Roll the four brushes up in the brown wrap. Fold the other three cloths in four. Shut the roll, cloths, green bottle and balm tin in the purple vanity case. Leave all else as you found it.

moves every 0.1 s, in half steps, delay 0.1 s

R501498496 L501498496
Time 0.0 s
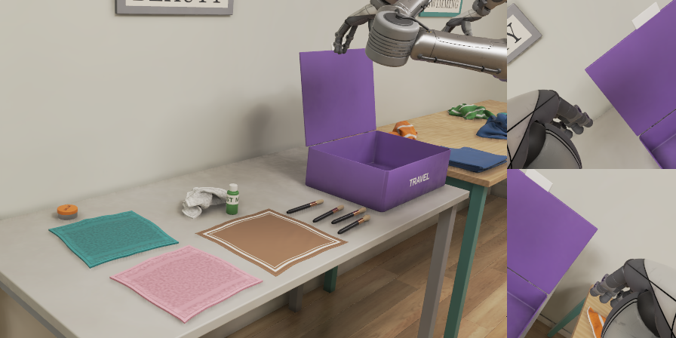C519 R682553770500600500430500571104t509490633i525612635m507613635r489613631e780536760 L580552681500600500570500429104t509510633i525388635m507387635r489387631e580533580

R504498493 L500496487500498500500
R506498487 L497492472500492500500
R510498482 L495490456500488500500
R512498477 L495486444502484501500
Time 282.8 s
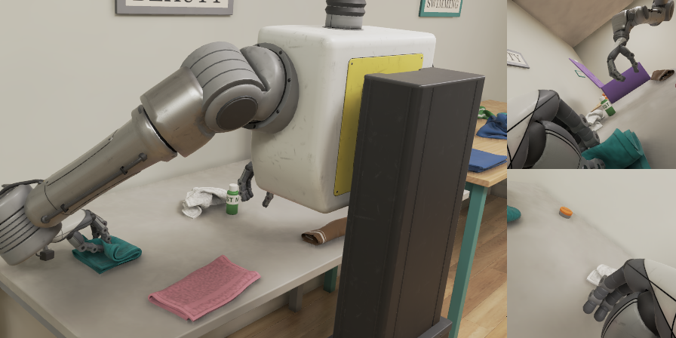C519 R509647613491599494414495552045t514521634i525581635m506581635r489581632e625602601 L417665563543576548454565439003t518455633i525436636m507436636r488444631e414604456

L501502498t501484494
Lt501484493
Lt501484493
Lt501484493
Lt501486495i498514495m499508497
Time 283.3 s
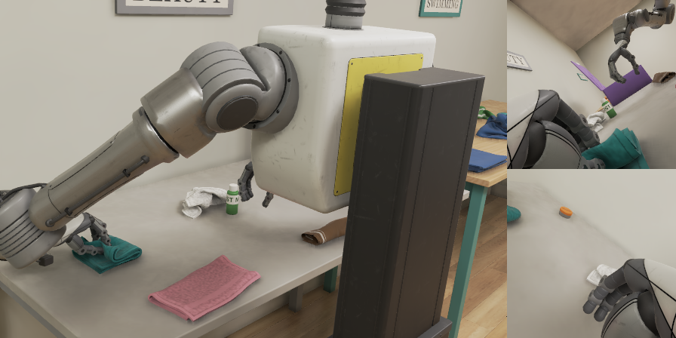C519 R509647613491599494414495552045t514521634i525581635m506581635r489581632e625602601 L417665563544575549454566440003t518455633i525436636m507436636r488444631e414605456

L501500498499500502500t501487495i498513495
L501500498497500503500t501488496e495490503
L501498496494500504500t500494498i499509497m500505497r500498500e491486501
L501498496494500504500t499504501i500502499m500501499r500493500e492488499
L501500496494500504500t499507501i500499499m500499499r500491500e492488498
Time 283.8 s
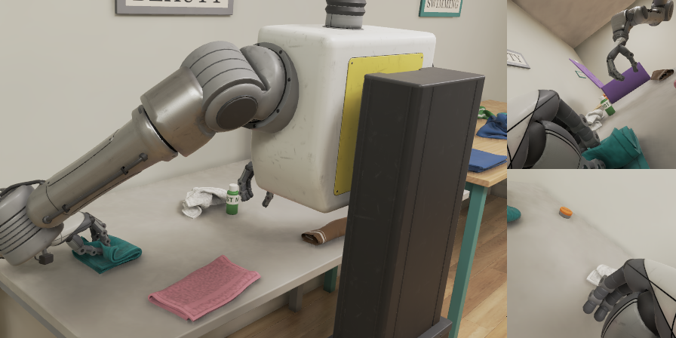C519 R509647613491599494414495552045t514521634i525581635m506581635r489581632e625602601 L417665563542578547453563438004t518456633i525436636m506436636r488443631e413602456

L499498496492498506500t499507501
L499496496489500507500t499508501i500495500m500496499r500494500
L498496493486500510500t499504501i500498500m500498500r500498500
L496496492483500513500t499504500i500496500m500496500r500496500
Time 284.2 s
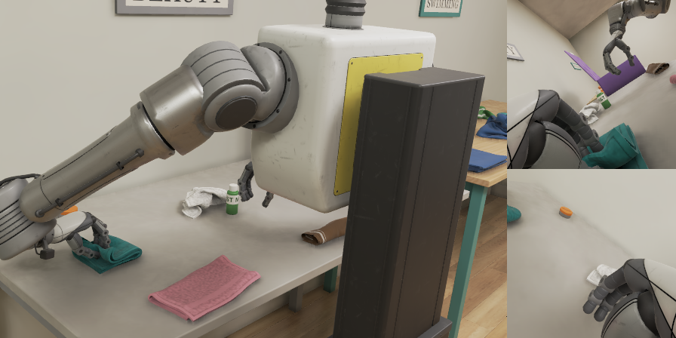C519 R509647613491599494414495552045t514521634i525581635m506581635r489581632e625602601 L416665562538582542450556434016t516466635i525434635m506434635r488433631e410598455

L496496492481500513500t500501500i500498500m500498500r500498500
L492496491481500513500t499504500i500495500m500495500r500495500
L494496487483502513500t500501500i500499500m500499500r500498500
L492496485488502511500t499504500i500496500m500496500r500496500
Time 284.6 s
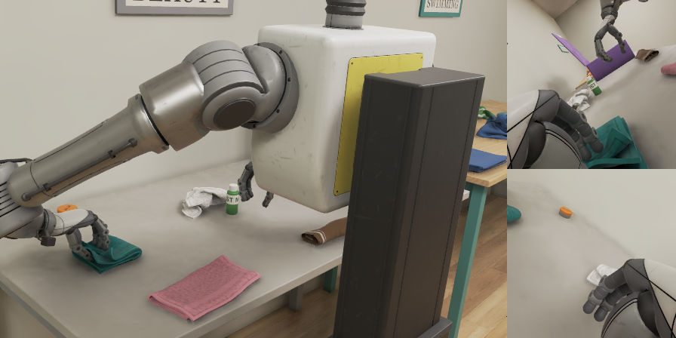C519 R509647613491599494414495552045t514521634i525581635m506581635r489581632e625602601 L414666560530591530445542428023t515469635i525430635m506430635r488429631e405591454

L488498484492500506500t500501500i500499500m500499500r500499500
L483498480495500503500t499503500i500496500m500496500r500497500
L483498475497500503500
L482498471e495488490
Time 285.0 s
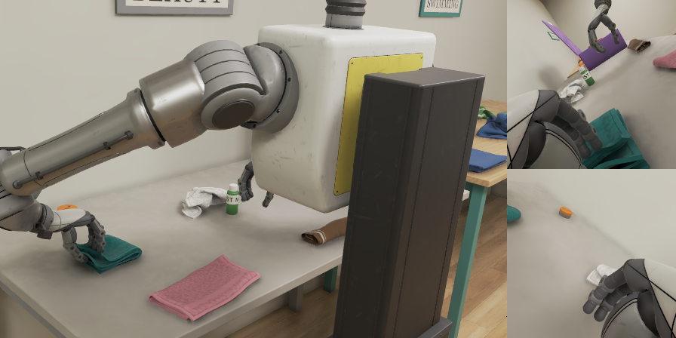C519 R509647613491599494414495552045t514521634i525581635m506581635r489581632e625602601 L411665556526593525443536426028t515471635i525427635m506427635r488427631e404588452

L481498473497500501500r500499500
L483496475
L488496479497500501500t500501500r500499500
L492496485497500503500
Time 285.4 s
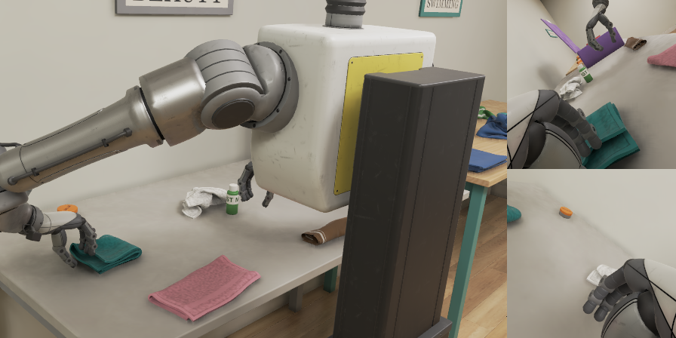C519 R509647613491599494414495552045t514521634i525581635m506581635r489581632e625602601 L407665551525594523443534425031t515472635i525426635m506425635r488425631e403586449

L501490492494500504500t500502500i500499500m500499500r500499500
L507480498489502507500
L512468502484502510500t500502500i500498500m500498500r500498500
L517458506481502513500
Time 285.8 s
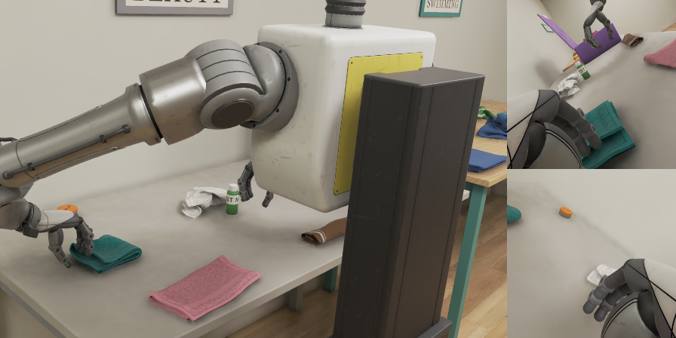C519 R509647613491599494414495552045t514521634i525581635m506581635r489581632e625602601 L407663549522596518441527424033t514474635i525425635m506424635r488424631e400580449

L519452506478500516500t500502500i500498500m500498500
L521448507478502516500r500499500e475428525
L519450506481502515500r500499500e480436529
L516460507484502512500i500499500
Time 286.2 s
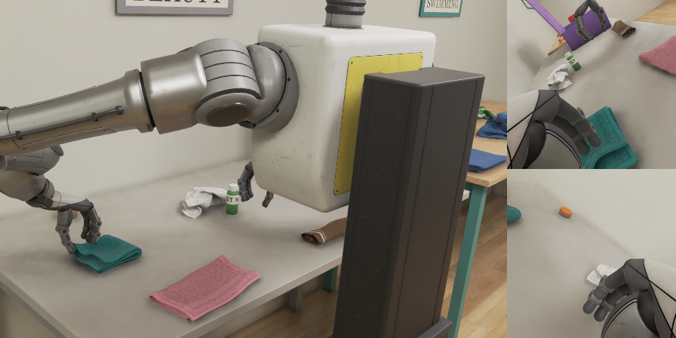C519 R509648613491599494414495552045t514521634i525581635m506581635r489581632e625602601 L411653550511599502438509422037t514476635i525423635m506422635r488422631e395565454

L511472504487502506500
L508486501
L503494499497500501500
hold
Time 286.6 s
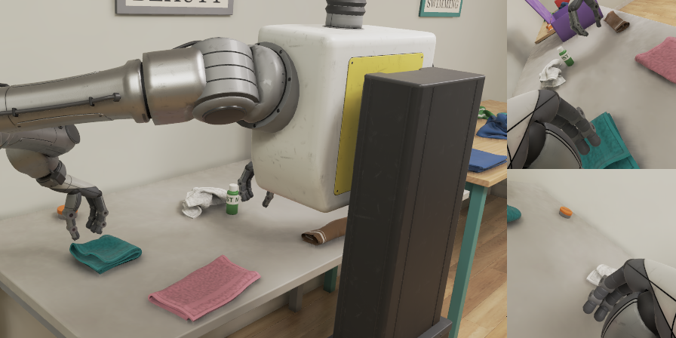C519 R509647613491599494414495552045t514521634i525581635m506581635r489581632e625602601 L412648551506600495438500422038t514476635i525422635m506422635r488422631e395562456

hold
L520498502t500501500m500499500r500499500
L542498505
L559500507500502500500t500502500i500499500m500498500r500498500
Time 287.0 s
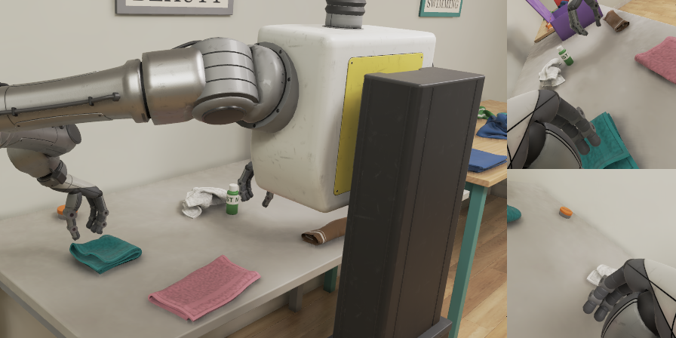C519 R509647613491599494414495552045t514521634i525581635m506581635r489581632e625602601 L415649551506600494438499422038t514477635i525422635m506422636r488421631e395562457

L569500508499502502500t500501500m500499500r501500500
L579500509499502502500t500502500i500498500m500498500r500498500
L587498511499502502500t500501500i500499500m500499500r500499500e501508528
L591500511t500502500i500498500m500498500r500497500
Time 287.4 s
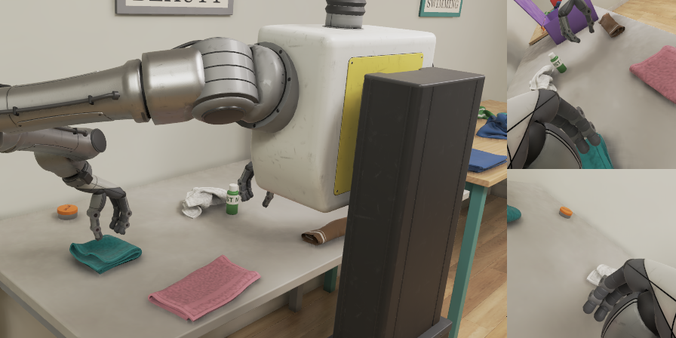C519 R509647613491599494414495552045t514521634i525581635m506581635r489581632e625602601 L430649553505600493437498423042t514478635i525420636m506420636r489420631e395563460

L595500512500502500500t500501500i500499500m500500499r500499500
L598502509498504499500t500503500i500498500m500498500r500498500
L598500509497504501500t500501500i499500500m500499500r500501500
L594502509t500502500i500498500m500498501r500498500
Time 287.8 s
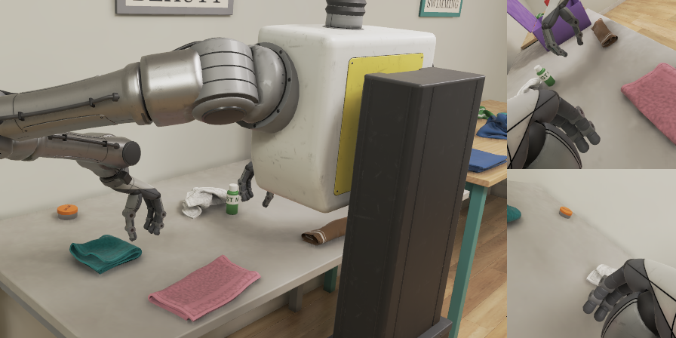C519 R509647613491599494414495552045t514521634i525581635m506581635r489581632e625602601 L449649556504600492435496424045t513480635i525419636m506418635r489418631e397570467

L592502509499502502500m500498500
L586502507
L580504505500502500500
L577510504500502500500
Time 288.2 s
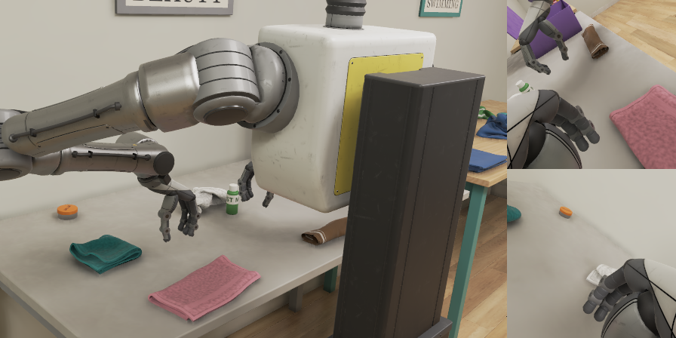C519 R509647613491599494414495552045t514521634i525581635m506581635r489581632e625602601 L470650558503600491434495425048t513481634i525417636m506416635r488416631e402581474

L577516504499502502500
L577526504
L575532503497502501500
L571536500
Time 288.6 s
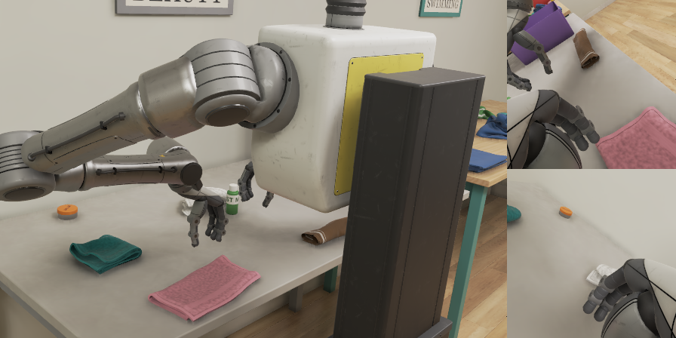C519 R509647613491599494414495552045t514521634i525581635m506581635r489581632e625602601 L484654559502599490433494426048t513481634i525417636m506416635r488416631e409592482

L563534500
L551528500
L536522499499502502500
L520512498
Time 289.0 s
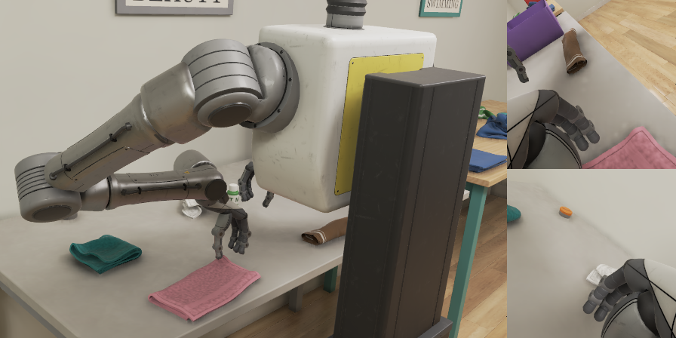C519 R509647613491599494414495552045t514521634i525581635m506581635r489581632e625602601 L497661559501599489433492426048t513481634i525417636m506416635r488416631e417601486

hold
hold
hold
hold
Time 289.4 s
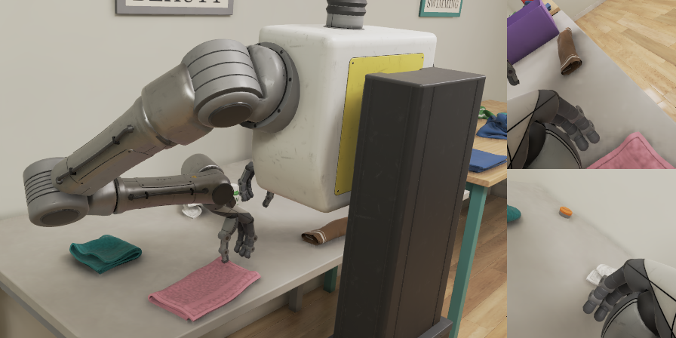C519 R509648613491599494414495552045t514521634i525581635m506581635r489581632e624602601 L498662559500599488432491427048t513481634i525417636m506416635r488416631e417601487

L499504496
L500510494
L498514493
L499516491
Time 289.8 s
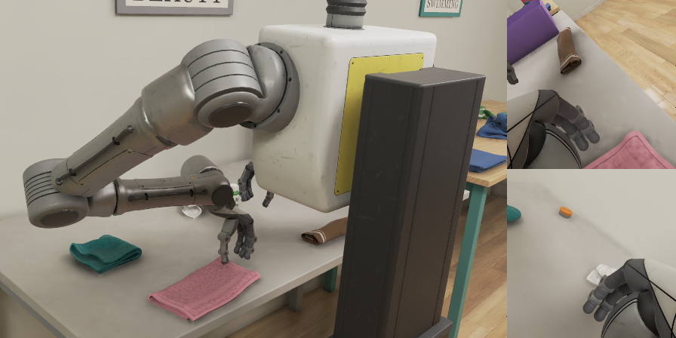C519 R509648613490599494414495552045t514521634i525581635m506581635r489581632e625602601 L498664559500599488432491427048t513481634i525417636m506416635r488416631e418602486

L501516492
L500516494
L499514496
L501514498
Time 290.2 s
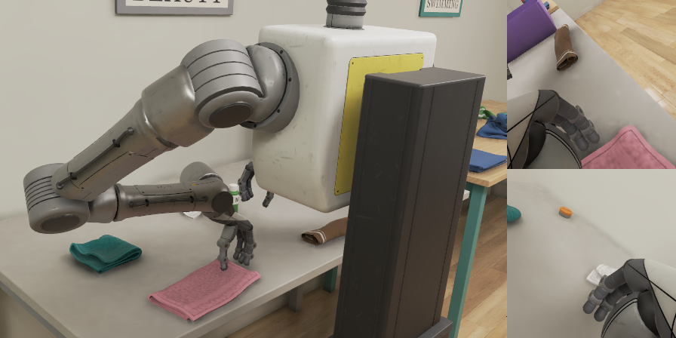C519 R509647613491599494414495552045t514521634i525581635m506581635r489581632e625602601 L498667558500599488432491427048t513481634i525417636m506416635r488416631e419604484

L501512498
L501508498
hold
Lt500500499
